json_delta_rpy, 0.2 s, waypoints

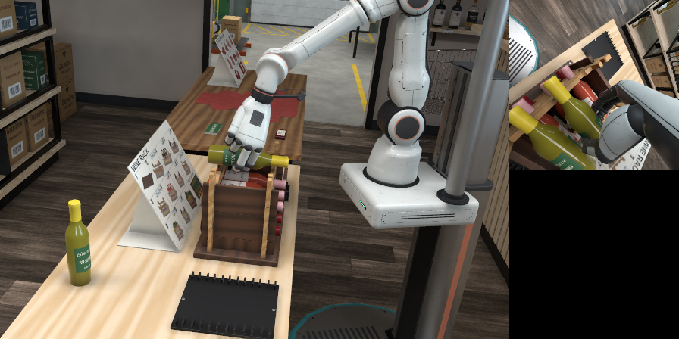R 513 -80 272, 21 -56 -80, 26 82 -50, 51, tips 23 31 176, 33 103 178, 9 103 178, -15 61 80, -31 59 72. Base. Camera 796 1380 897, -20 -89 -41, -98 19 6

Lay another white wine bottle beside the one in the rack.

{"arm": {"position": {"x": -0.6, "y": 1.9, "z": 1.4}, "grip": 0.26, "thumb": {"thumb_x": 1.0, "thumb_y": 40.0, "thumb_z": -12.0}, "index": {"index_x": -1.4, "index_y": -21.6, "index_z": -5.3}, "middle": {"middle_x": -0.5, "middle_y": -20.9, "middle_z": -7.1}, "ring": {"ring_x": 0.5, "ring_y": -0.3, "ring_z": -0.3}, "little": {"little_x": 0.8, "little_y": -0.3, "little_z": 0.2}}}
